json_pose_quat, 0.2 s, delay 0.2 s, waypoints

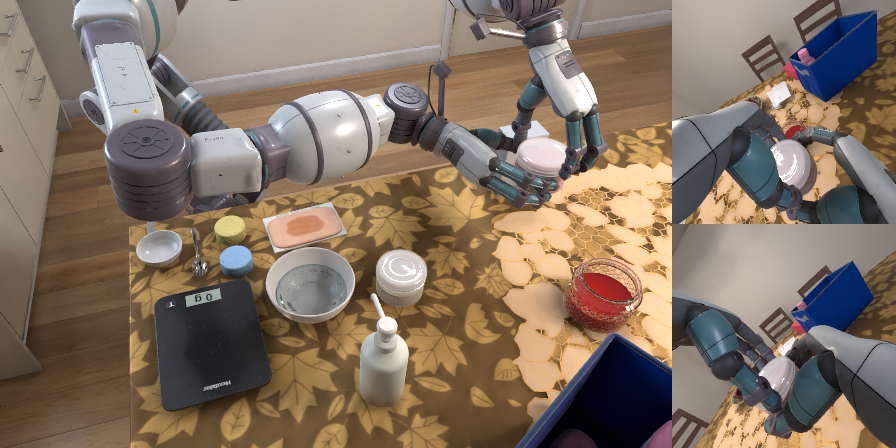R 953 -129 194, 85 46 -26, 48 -87 2, 82, tips 22 4 153, 29 106 155, 6 108 155. L 957 -124 231, 0 1 -100, -89 45 0, 81, tips 21 -8 153, 31 -110 155, 6 -110 154. Camera 1009 -897 768, -36 61 -71, 87 49 -1
{"right": {"position": [0.953, -0.129, 0.194], "rotation": [0.145, -0.767, -0.204, -0.590], "gripper": 0.082, "thumb": [0.022, 0.004, 0.153], "index": [0.029, 0.106, 0.155], "middle": [0.006, 0.108, 0.155]}, "left": {"position": [0.957, -0.124, 0.231], "rotation": [0.004, -0.523, 0.853, 0.004], "gripper": 0.081, "thumb": [0.021, -0.008, 0.153], "index": [0.031, -0.110, 0.155], "middle": [0.006, -0.110, 0.154]}}

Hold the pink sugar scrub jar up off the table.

{"right": {"position": [0.952, -0.129, 0.195], "rotation": [0.145, -0.768, -0.206, -0.589], "gripper": 0.063, "thumb": [0.024, 0.048, 0.148], "index": [0.030, 0.079, 0.151], "middle": [0.006, 0.092, 0.152]}, "left": {"position": [0.956, -0.124, 0.232], "rotation": [0.003, -0.605, 0.797, 0.004], "gripper": 0.066, "thumb": [0.023, -0.041, 0.149], "index": [0.030, -0.089, 0.154], "middle": [0.006, -0.098, 0.153]}}
